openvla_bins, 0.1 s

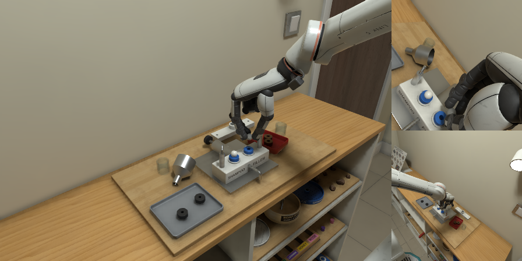R 151 6 836, 4 85 53, -88 -23 42, 7, tips 21 51 177, 34 79 178, 9 79 178, -14 60 82, -30 59 74. Base. Camera 577, -4 -85 -52

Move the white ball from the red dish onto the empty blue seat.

128 132 130 128 128 128 0 128 127 128 128 128 128 128 128 128 128 128 128 128 127 129 128 128 128
